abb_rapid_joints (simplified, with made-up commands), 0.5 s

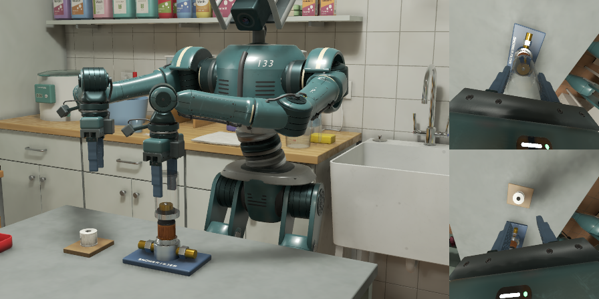R joints 75 42 -65 91 -102 101 109, 517 -221 209, 6 4 -100, -89 -44 -7, 50. L joints 78 3 -71 63 -109 100 150, 535 -11 179, 0 0 -100, -100 -7 0, 56. Torso joints 441. Base. Camera 1613 687 528, -87 -44 -20, -45 89 0
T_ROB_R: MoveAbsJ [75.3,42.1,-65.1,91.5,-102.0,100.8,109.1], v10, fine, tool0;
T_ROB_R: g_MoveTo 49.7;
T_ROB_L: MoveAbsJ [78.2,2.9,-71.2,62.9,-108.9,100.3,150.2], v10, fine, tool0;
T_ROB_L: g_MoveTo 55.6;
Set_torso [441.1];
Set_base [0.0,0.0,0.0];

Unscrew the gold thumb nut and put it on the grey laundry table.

T_ROB_R: MoveAbsJ [75.4,40.7,-65.3,91.1,-102.3,101.1,111.7], v20, fine, tool0;
T_ROB_L: MoveAbsJ [84.3,14.1,-72.8,73.7,-100.0,103.6,152.1], v200, fine, tool0;
T_ROB_L: g_MoveTo 45.8;
Set_base [0.0,0.1,0.0];
